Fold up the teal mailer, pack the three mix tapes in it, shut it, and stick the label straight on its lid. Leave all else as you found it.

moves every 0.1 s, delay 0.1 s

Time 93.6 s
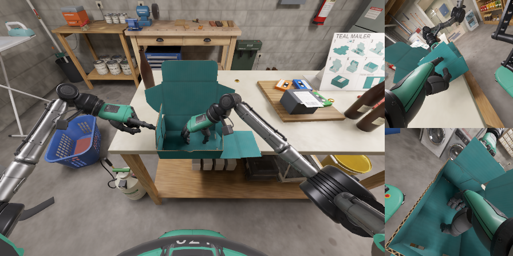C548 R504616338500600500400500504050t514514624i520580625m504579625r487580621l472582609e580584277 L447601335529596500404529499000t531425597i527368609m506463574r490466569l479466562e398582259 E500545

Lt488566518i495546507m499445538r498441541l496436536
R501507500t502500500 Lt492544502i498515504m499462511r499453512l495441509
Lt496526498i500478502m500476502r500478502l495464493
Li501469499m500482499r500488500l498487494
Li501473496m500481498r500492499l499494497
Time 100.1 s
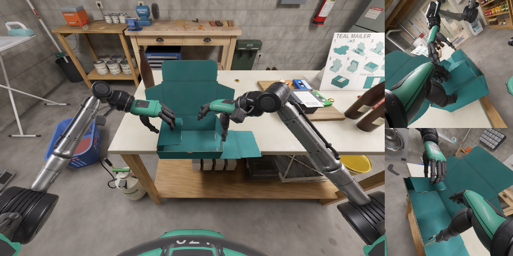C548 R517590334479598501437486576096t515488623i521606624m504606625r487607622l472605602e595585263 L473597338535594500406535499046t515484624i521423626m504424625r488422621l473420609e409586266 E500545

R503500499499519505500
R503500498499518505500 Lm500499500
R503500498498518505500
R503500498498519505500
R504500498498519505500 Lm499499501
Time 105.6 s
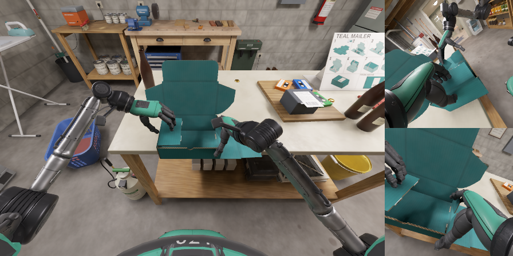C548 R522602332465593512509491599096t515477616i521608623m506612622r485613619l472606601e589596244 L473598338535594500406535499046t515484624i521423626m504422625r488422621l473420609e409586266 E500545

Rt500509503i500493502m498495502
R500500500500500500500t500508503i500495502m498495502 L500500500
Rt500511504i500492503m498492503r502488502l500493504
Rt500510503
Rt500512504i500491502m498493502r502488501l501493504 Lm500501500
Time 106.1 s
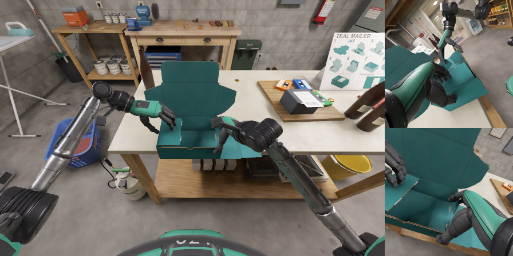C548 R522602332465593512509491599095t515489621i521597626m506602625r485606621l472602603e589596245 L473598338535594500406535499046t515484624i521423626m504422625r488422621l473420609e409586266 E500545

Ri500494500m498496500l501496503
Rt500504502i500499500m498498500r502493500
Rt501500500i500502499r502494500l500497501
Rt500499500r502493501l500497501 Lm500501500
R500500500499501500500t500504502i500496498m498495499r502490501l500496502
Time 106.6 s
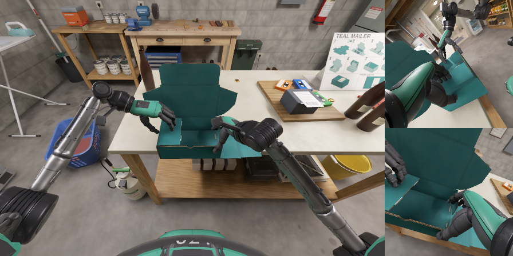C548 R522602332465593511509491599087t515492623i521592627m506596626r485599621l473594608e589596245 L473598338535594500406535499046t515484624i521423626m504422625r488422621l473420609e409586266 E500545

Rt500504502i500496499r502487501l499496501
Rt500503501l499497501
Rt501502501m498501500 Lm500502500
Ri500501500
Rt501501501 L500502500
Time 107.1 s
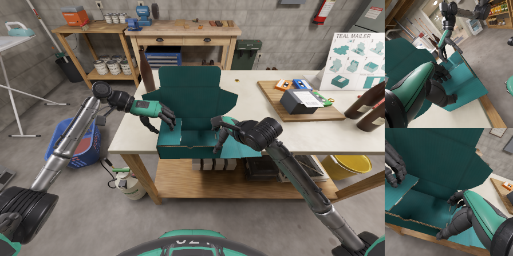C548 R522602332465593511509492599083t514490624i521588626m506589625r485592622l472588609e589596245 L473598338535594500406535499046t515484624i521423626m504423625r488422621l473420609e409586266 E500545

L500507500
R500501501 L500511500
L500513501
L500513501m501501500
L500513501
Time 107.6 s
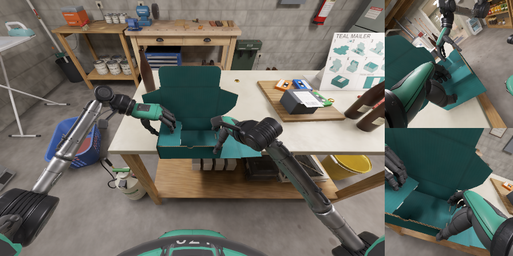C548 R522602332466593511509492599084t515489623i521589626m506589625r485592622l472588610e589596245 L473602338535594500406535499046t515484624i521423626m504423625r488422621l473420609e409587265 E500545

L501511500
L501507500
Rt500502501 L500504501
hold
Lm499500500
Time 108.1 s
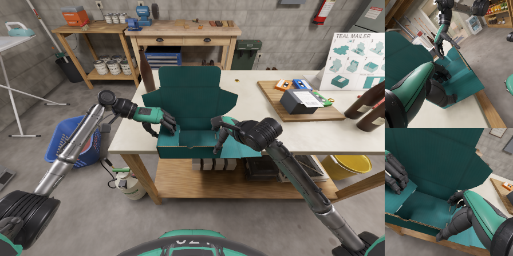C548 R522602332466593511509492599086t515488623i521589626m506589625r485592622l472588610e589596245 L473606338535594500406535499046t515484624i521422626m505423625r488422621l473420609e410588265 E500545

hold
hold
L500505500500500506500t500496500r500504500l500504500
L500509500500500511500t500495500r500505500l500505500
L500512500500500514500r500505500l500505500
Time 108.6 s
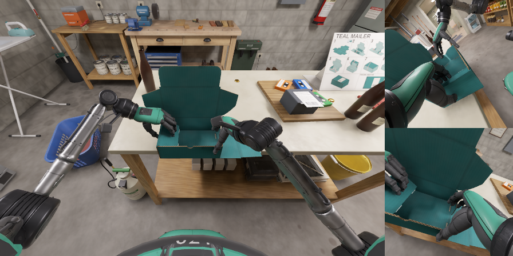C548 R522602332466593511509492599085t515489623i521589626m506589625r485592622l472588610e589596245 L473607338530595500405530500045t515482624i521422626m504422625r488424621l473422609e410587265 E500545

L499512501500500514500t500494499i500504499m500502499r500501500
L499511501500500513500r500501500
L500511501500500512500t500495499i500505500m500503500l500502500
L500511500500499510500i500504500m500503500l500502500
L500510500500500509500t500497500i500504500m500503500l500502500
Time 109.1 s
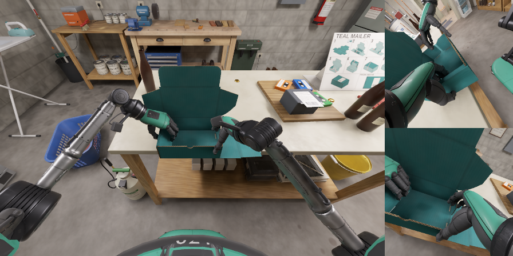C548 R522602332466593511509492599085t515489623i521589626m506589625r485591622l472588610e589596245 L472613338508600500400508500034t515475623i521426625m504425625r488426621l473427609e409585268 E500545

L500507500500500506500t500496500i500505500m500503500r500501500l500502500
L500503501t500495499i500505499m500503500l500502500
Lt501493499i500506499m500504500r500501500l500503500
Lt501495499i500504499l500503500
Lt500499500i500502500
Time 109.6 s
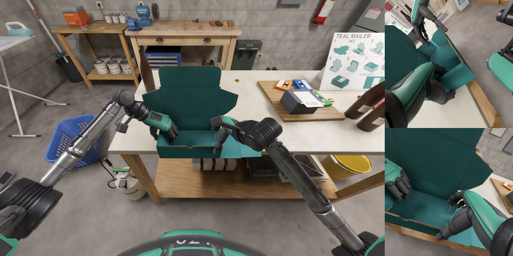C548 R522602332466593511509492599085t515489623i521589626m506589625r485591622l472588610e589596245 L472615338501600500400501499025t515471623i521431625m504430625r488427621l472430609e410584269 E500545

Ll500502500
Lt500501500i500500501
Lt500501500
L500500499t500501500l500501500
Lt500501501m500500501
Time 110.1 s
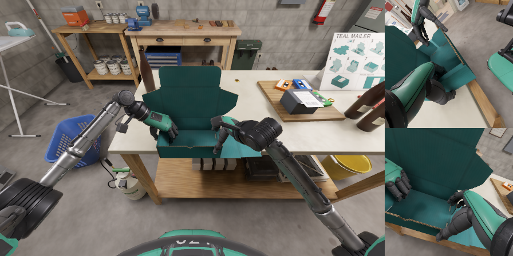C548 R522602332466593511509492599085t515489623i521589626m506589625r485591622l472588610e589596245 L472615338501600500400501499027t515473623i521430626m504430625r488428621l472433609e410584269 E500545

L500500499t500501501
hold
Lt500501500
hold
Lt501493498i500504499m500502499r500501500
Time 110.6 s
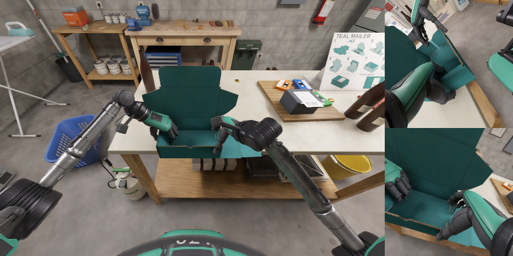C548 R522602332466593511509492599085t515489623i521589626m506589625r485591622l472588610e589596245 L472615337501600500400501499029t515474624i521430626m504430626r488428621l472433609e410584269 E500545

L498500500t502481495i500510497m500506498r500502500
L497500500t503475491i500514496m500508497r500503499
L497499500t502478492i499512496r500503499
L498499500t502485495i499512497m501505499r500503500l500503500
L498499500t501488496i499513496m501505499r500502500
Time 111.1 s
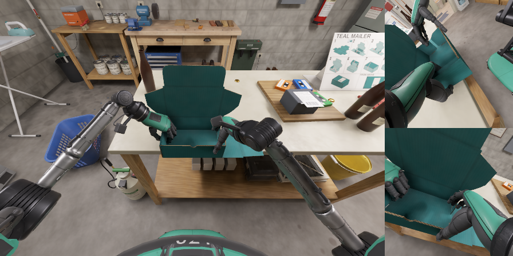C548 R522602332466593511510492599085t515490624i521589626m505591625r486588622l472588610e589596245 L471615337501600500400501499005t516457620i520438624m504437623r488431621l472434609e409584269 E500545

L498499500t502487495i500515495m500506498r500502500l500503500
L497499500t502484493i500517494m500508497r500503500l500503500
L496500500t502483492l500503500
L497500500t502482492i499517494m500508498r500503500
L498500500t502480491i499518493m500508497r500503499l501502500
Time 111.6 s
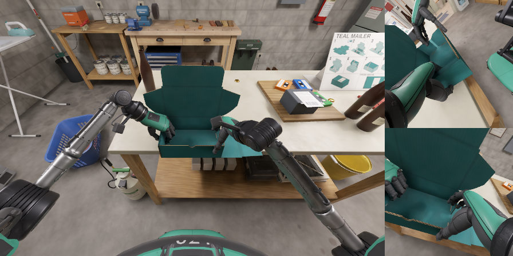C548 R521602332465593511510492599084t515490624i521589626m506591625r486589622l472588610e589596245 L470615337501600500400501499004t516458621i521439624m504439624r488435621l472438609e409584268 E500545

Lm501509497l501502499
Lt502479490i499519493r500502500l501503499
L499500500
Lm500509496r500501500l500501500
Lr500502500
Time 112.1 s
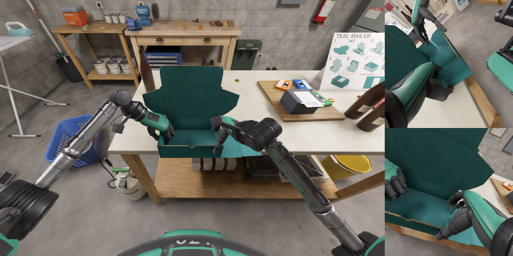C548 R521602332466593511509492599084t515490624i521589626m506590625r486589622l472588610e589596245 L470615337501600500400501499004t516458621i522440625m505439624r488438621l473439609e408584268 E500545

hold
hold
R500493500i500503500m498504500r502500500l500502499 Lt501484493i498513495m500508496
R500485500t500497499i500511499m498511499r501509499l500509496 L499501501t500488495i498511496m500507497
R498478500t500492497i500519496m498515499r501514499l501514494 Lt500490497i499509497
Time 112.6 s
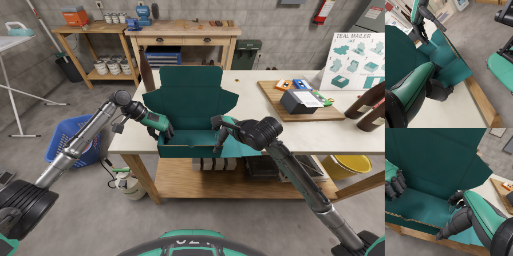C548 R522601332466593511510492599086t515491624i521591626m505593625r487589622l472589609e589596246 L469615337501600500400501499004t516459622i521440625m504440624r488439621l472439609e408584268 E500545

R495474500t500491496i500518495m500517497r500521497l500518491 L500501500t500492497i499510496m500505497
R491468500t500494497m500512497r501516497 Lt500493498i499509497m500504498
R489466500l499508495 Lt500494498i499508497
R492477500
Li500507498
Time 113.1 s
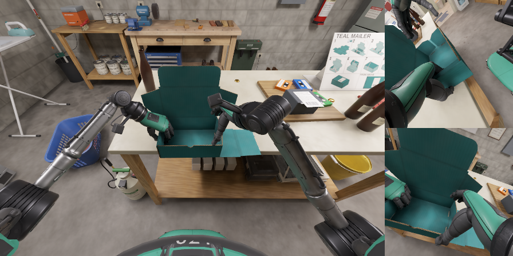C548 R518586332465593511510492599096t515482620i521611621m504612622r488612619l472609599e584595255 L469615337501600500400501499005t515461623i520441625m504440624r488439621l473440609e408584268 E500545

hold
Lt500494498
hold
hold
R499499500
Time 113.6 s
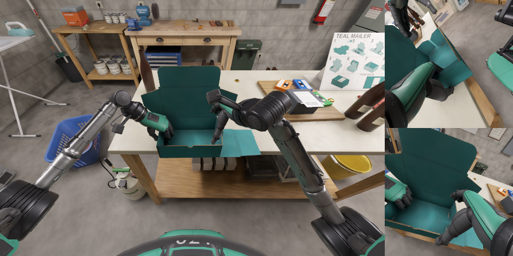C548 R518585332465593511510492599096t515482620i521611621m504612622r488612618l472610598e583595257 L469615337501600500400501499005t515461623i521441625m504441624r488440621l473440609e408584268 E500545

hold
hold
hold
Rt505503501i500502499
Rt532522504i501510495m500507499r499503499
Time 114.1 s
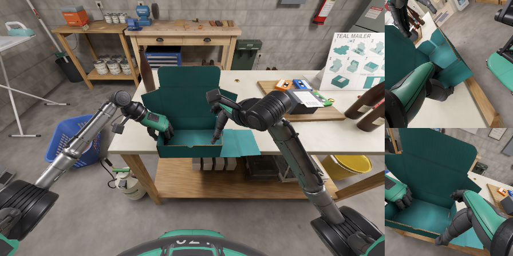C548 R518585332465593511510492599096t515482620i521611621m504613622r488612618l472610598e583595257 L469615337501600500400501499005t515461623i521441625m504441624r488440621l473440609e408584268 E500545

Rt557554493i503519489m500521495r498512495l498502498
Rt555583473i504522485m500530488r497521489l494507494
Rt519593455i504521482m500527485r496521488l491510491
Rt483572461i503513488m500516489r497516488l491511488
Rt475540478i502507493m500507494r498510491
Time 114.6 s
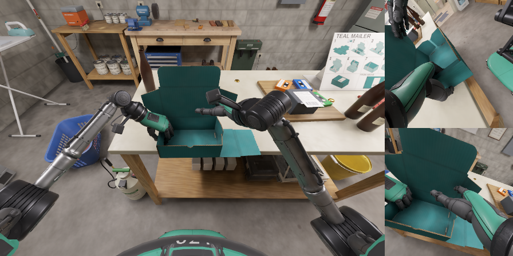C548 R518585332465593511510492599049t579578588i526639602m504645609r484636607l465617592e583595257 L469615337501600500400501499005t515461623i521441625m504441624r488440621l473440609e408584268 E500545

Rt485513494i499498502m500501499
Rt496495505i493477519m500479514r500494505l499500500
Rt495480512i490445529m500432517r502454520l501480512
Rt485466511i493420522m501403484r505411502l509440510
Rt473458502i498433508m502423455r506412463l515423481
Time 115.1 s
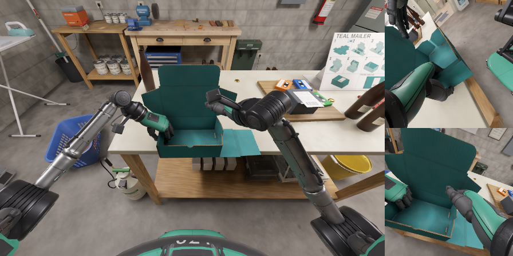C548 R518585332465593511510492599000t554589586i518605624m504601625r484612618l462607599e583595257 L469615337501600500400501499005t515461623i521441625m504441624r488440621l473440609e408584268 E500545

Rt472462494i500463498m502465455r505449447l513445458
Rt480477494i500489498l509479465
Rt489488496i500496499m501498493l503498486
Rt496497497i500496499m500500497r500500497l501500495
R497500499502496500500t498498499i500497499l500501496
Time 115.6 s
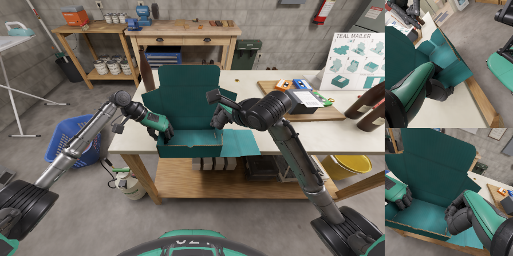C548 R518585332465593511510492599000t523546582i517552626m506543575r490540567l477538563e583595257 L469615337501600500400501499005t515461623i521441625m504441624r488440621l473440609e408584268 E500545

R492500498505490499500t498499499i500497499
R488501497508485498500t499499499
R486501497508483497500t499500499 Li500506498m500504498
R485501497508482498500
R486500497508482498500
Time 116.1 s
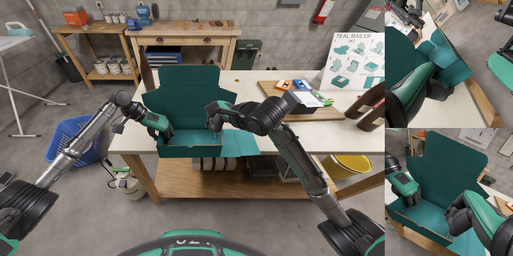C548 R513586331466593513488482598000t521544581i517547624m506544574r490541566l478539560e586594256 L469615337501600500400501499005t515461623i521441625m504441623r488440621l473440609e408584268 E500545

R486501497509482498500
R486501497509483498500
R486501497508483498500
R486501497508482498500
R487501498508482498500
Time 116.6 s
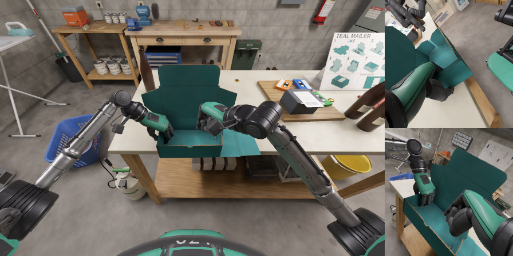C548 R505586330466593516458469585000t521544580i517547624m506544574r490541566l478539560e590592256 L469615337501600500400501499005t515461623i521441625m504441623r488440621l473440609e408584268 E500545

R487501498508483498500
R486500497509483498500
R486500497509482498500
R486501497508482498500
R486501497508483498500
